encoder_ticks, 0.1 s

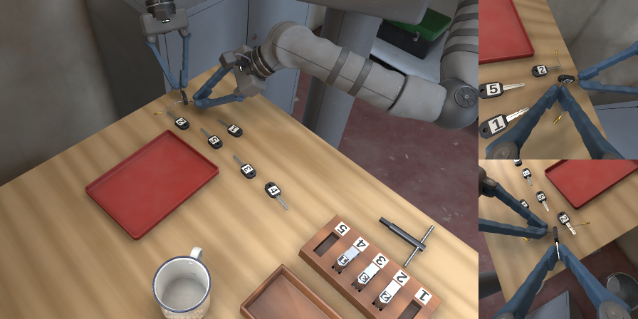R joints 86 101 -102 137 -112 51 -18, 390 -342 941, 44 37 -82, 64 -77 0, 1. L joints 61 3 -82 103 -152 66 29, 414 -278 929, 19 -72 -67, -81 -50 31, 0. Camera 1046 7 1586, -59 -18 -78, -32 95 3
3032,3195,892,3605,779,2632,1846,1,2747,2084,1116,3215,313,2803,2383,0

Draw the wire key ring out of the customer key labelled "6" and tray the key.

3038,3199,907,3609,789,2650,1838,0,2756,2083,1121,3221,318,2813,2384,0
